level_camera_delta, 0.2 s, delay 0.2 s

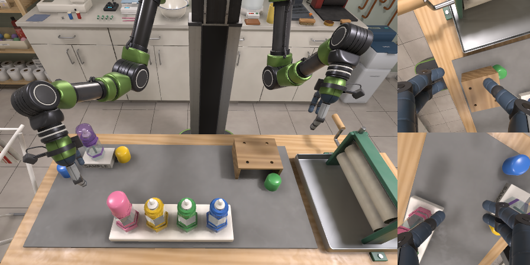R -337 569 342, 0 100 0, -52 0 85, 58, tips 0 -38 145, 12 37 146, -12 37 146. L 383 501 514, -1 100 0, -37 -1 -93, 60, tips 0 40 146, 12 -38 146, -12 -38 147. Base. Camera 734, 1 75 66, 100 -2 0

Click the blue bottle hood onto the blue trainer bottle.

R396562574500470500501t500500500i500500500m500500500 L500500500500500500499t500500500i500500500m500500500 B500500500
